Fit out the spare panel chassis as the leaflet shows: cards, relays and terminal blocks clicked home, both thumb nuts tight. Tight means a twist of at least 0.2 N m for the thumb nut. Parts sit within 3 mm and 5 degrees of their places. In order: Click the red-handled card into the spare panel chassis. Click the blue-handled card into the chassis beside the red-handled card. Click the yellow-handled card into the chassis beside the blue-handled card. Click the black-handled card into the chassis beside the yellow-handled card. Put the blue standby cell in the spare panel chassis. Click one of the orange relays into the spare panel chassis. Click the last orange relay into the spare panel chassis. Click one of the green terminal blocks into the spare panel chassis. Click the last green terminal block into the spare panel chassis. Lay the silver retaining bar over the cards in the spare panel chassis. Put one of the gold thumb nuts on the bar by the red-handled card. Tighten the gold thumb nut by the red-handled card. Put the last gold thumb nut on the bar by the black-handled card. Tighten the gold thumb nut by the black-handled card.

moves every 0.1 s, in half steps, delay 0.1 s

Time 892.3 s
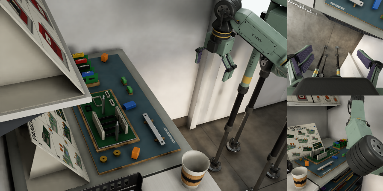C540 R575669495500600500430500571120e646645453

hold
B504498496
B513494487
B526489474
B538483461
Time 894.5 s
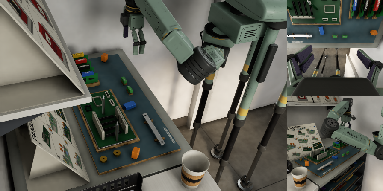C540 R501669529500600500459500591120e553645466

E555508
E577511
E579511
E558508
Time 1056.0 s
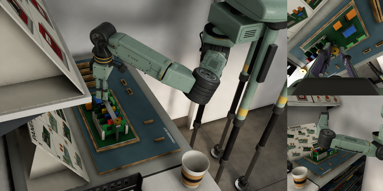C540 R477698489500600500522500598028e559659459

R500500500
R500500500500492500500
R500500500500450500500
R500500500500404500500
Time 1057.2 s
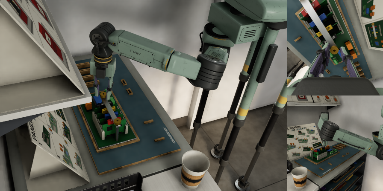C540 R477698489500600499400500499031e562647461

R501498498502376501500
R501500498502378501500e501508496
R500498500500376500500e500500500
R500502500500378500500e498504499
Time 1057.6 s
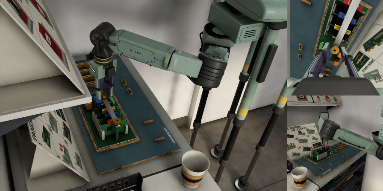C540 R477698489500600500438500421031e563645462

R500500500498376499500e500500500
R502500501500376500500e502498501
R500500500499378502500e500500500
R500500500500378500500
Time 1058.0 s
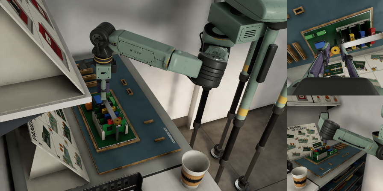C540 R477698489500600500524500403031e563645462

R500500500500378500500e499506498
R500500500500376500500
R500502500500376500500e499506498
R502498501500376500500e500500500
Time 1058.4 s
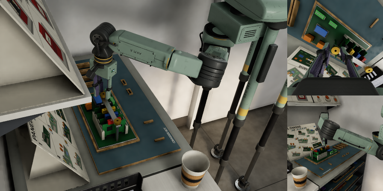C540 R477698489500600500590500457031e563645462

R501500502500376500500e500502500
R500500500500374500500e502498501
R500500500500374500500
R500500500500388500469
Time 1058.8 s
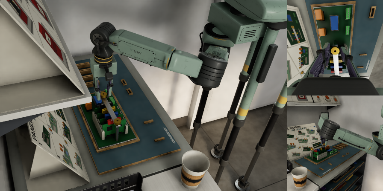C540 R477698489500600500589500545031e563645462

R500500500500428500500
hold
hold
R500500500500500500500
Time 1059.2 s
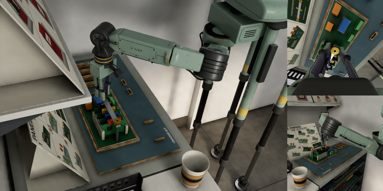C540 R477698489500600500562500578023e564641464

hold
hold
hold
R500500500500550500500e496524491
R500500500500600500500
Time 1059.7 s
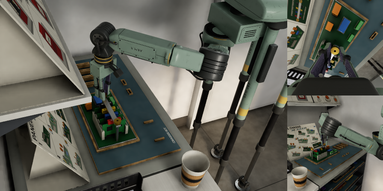C540 R477698489500600500564500576023e564641464

R500500500500622500500
R498500499500620500500
R498500499500622500500
R498500499500622500500
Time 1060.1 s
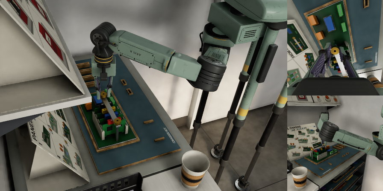C540 R477698489500600499600500499023e562648461

R498500499500622500500
R498500499500624500500
R496500499500622500500e492514498
R496500499500622500500e498504499
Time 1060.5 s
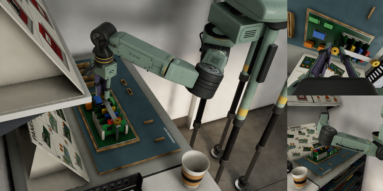C540 R478698489500600499554499416023e561655459

R496500499500626500500
R496500499500624500500e502496501
R496500501500622500500
R496500501500624500500e498504499
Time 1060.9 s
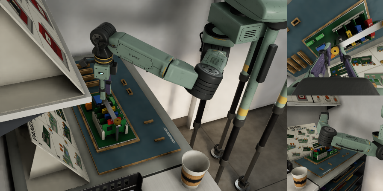C540 R477698489500600500478500402023e561655459

R498500501500624500500e499494502
R498500501502624501500
R498500501502624501500e498504499
R498500501500622500500e501490502
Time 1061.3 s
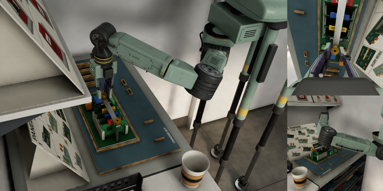C540 R477698489500600500410500457023e560655459

R498500501500622500500
R498500501500624500500e498504499
R498500501500622500500e502494501
R499500502500624500500
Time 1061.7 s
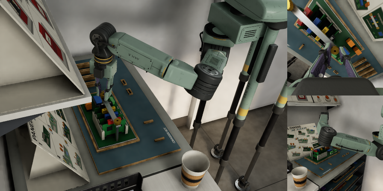C540 R477698489500600500410500543023e560656459

R499500502500622500500e500500500
R499500502500622500500e501492502
R499500502500622500500
R499500502500618500514
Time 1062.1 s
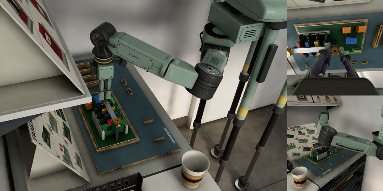C540 R477698489500600500477500597023e561655459

R500500500500572500508
R500500500500528500500
R500500500
R500500500500492500500
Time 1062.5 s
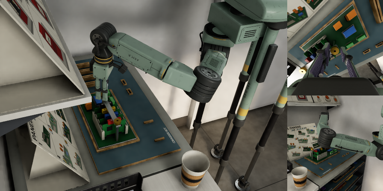C540 R477698489500600500521500598031e560658459

R500500500500450500500
R498500499500404500500
R500500500500384500500e509468506
R500500500500376500500
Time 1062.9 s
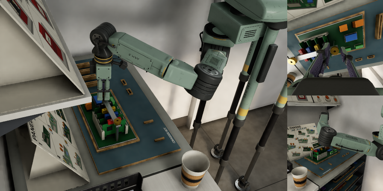C540 R477699489500600500476500597031e560656459

R500500500500376500500
R498500499502376501500
R501500498500378500500
R500500500500378500500e507480506
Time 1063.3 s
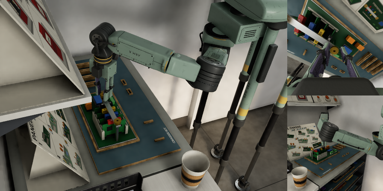C540 R477699489500600500405500531031e562647461

R500500500499376502500e504492501
R500500500499376502500e502496501
R501498498500378500500e502502499
R501500498500378500500
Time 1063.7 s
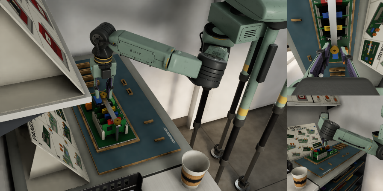C540 R477699489500600499411500454031e563646462

R500500500500378500500e501504498
R502500501500376500500
R500502500500378500500e501508496
R501500498500376500500e502502499
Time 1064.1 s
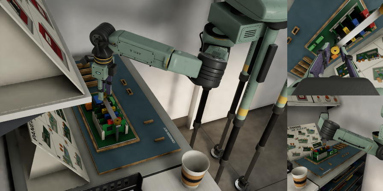C540 R477699489500600500480500402031e563645462

R500500500500378500500e502502499
R500498500500378500500e502500501
R499498502500376500500e499496502
R500500500500378500500e501504498
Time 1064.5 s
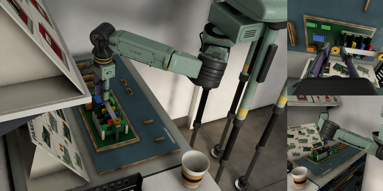C540 R477698489500600500564500423031e563646462

R500500500500376500500
R502502501500376500500e501504498
R502500501498378499500e500502500
R500502500500376500500e499496502
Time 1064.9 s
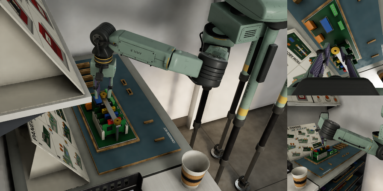C540 R477698489500600500600500501031e563645462

R498498499500376500500e499496502
R500498500500386500469
R499502502500426500500
hold
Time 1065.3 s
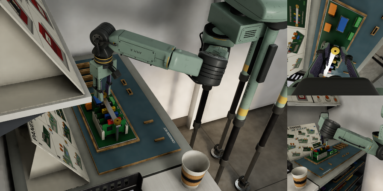C540 R477698489500600500566500575029e563644462

hold
hold
hold
hold
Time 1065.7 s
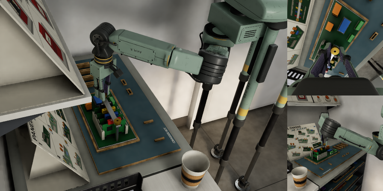C540 R477699489500600500562500579023e563643463

hold
R500498500500550500500e498522491
R501500498500600500500
R501500498500622500500
R499500498500624500500
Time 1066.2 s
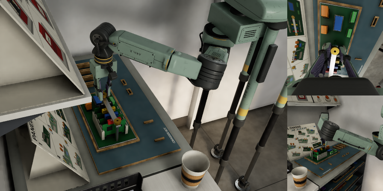C540 R477699490500600500590500543023e563647461

R499500498500622500500
R499500498500624500500
R499500498500624500500
R496500499500624500500e499510498
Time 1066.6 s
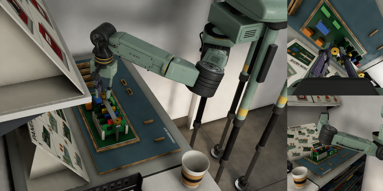C540 R478699489500600500590500457023e561653460

R496500499500624500500
R496500499500622500500e499510498
R496500499500624500500e502494501
R496500499499622502500
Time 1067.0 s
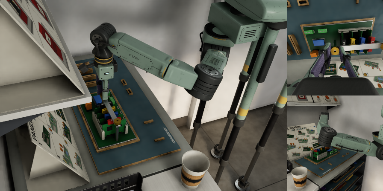C540 R478699489501600500522499403023e560656459

R496500501501622502500e498506499
R496500501502624501500e501492502
R496500501500622500500
R498500501499622502500
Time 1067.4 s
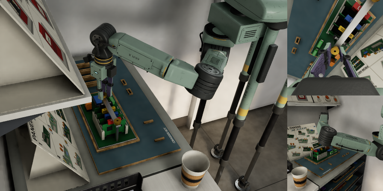C540 R477699489501600500438500422023e561655459

R498500501500624500500e500498500
R498500501500626500500
R498500501500622500500e496502501
R498500501500622500500e501492502
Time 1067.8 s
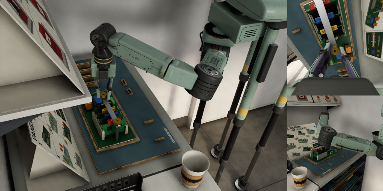C540 R477699489500600499400500499023e560656459

R498500501500624500500
R499500502500626500500e498504499
R499500502500624500500e501490502
R499500502500624500500
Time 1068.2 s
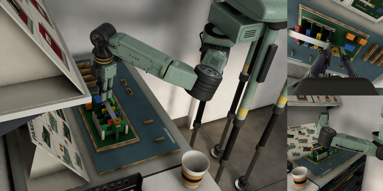C540 R477699489500600500437500578023e560656459

R499500502500624500500
R499500502500616500515
R500500500500574500508
R500500500500530500500
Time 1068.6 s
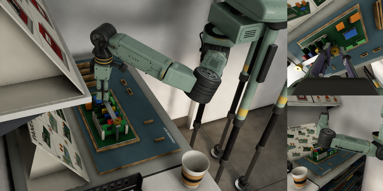C540 R477699489499600500519500598030e560659458

hold
R500500500501492498500
R500500500500450500500
R500500500500406500500
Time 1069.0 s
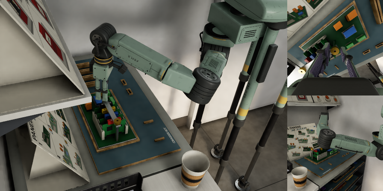C540 R477699489500600500507500600031e560658459

R500498500500384500500
R498500499500378500500e509466506
R500500500500378500500
R500500500500378500500
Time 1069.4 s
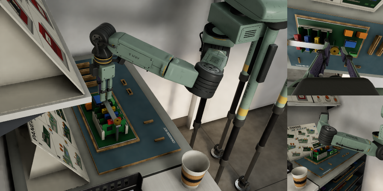C540 R477699489500600500437500578031e561654459

R500498500500378500500
R501500498500378500500
R500500500499378502500e507478506
R500500500499380502500e504494501
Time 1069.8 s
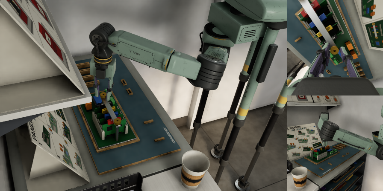C540 R477699489500600499400500500031e562647461

R500498500502380501500
R501500498502378501500e501504498
R501500498500380500500
R500502500500378500500e499508498
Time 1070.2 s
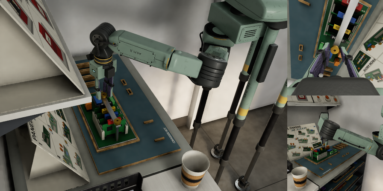C540 R477699489500600500437500423031e563645462

R500498500500378500500e500502500
R500500500500380500500e501504498
R500498500500378500500e500500500
R502500501500380500500e500500500
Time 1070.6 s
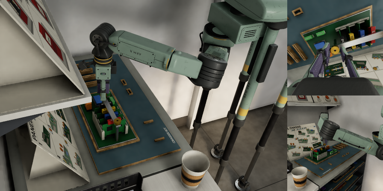C540 R477699489500600500521500402031e563646462

R500500500500380500500e500502500
R500500500500386500469
R500500500500426500500
R500498500500472500500
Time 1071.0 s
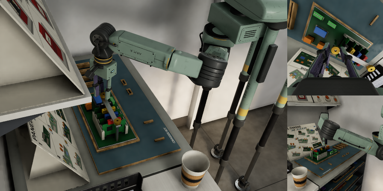C540 R477699489500600500586500448027e563645462

R499500502
hold
hold
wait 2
R499500502500548500500
